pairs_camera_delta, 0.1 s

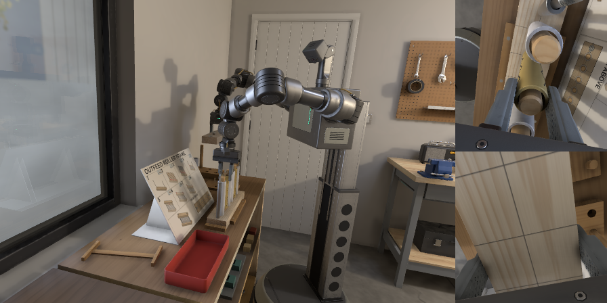R -50 -90 1585, -6 97 21, -96 -11 24, 85. L -10 112 1158, -6 98 21, -97 -11 24, 32. Camera 545, 6 -98 -21

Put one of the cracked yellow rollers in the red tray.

R: position x=+1 y=-2 z=-1 rotation rx=+0.0 ry=+0.0 rz=+0.1 grip=-10 | L: position x=+3 y=-43 z=-9 rotation rx=+0.1 ry=+0.0 rz=+0.1 grip=-10
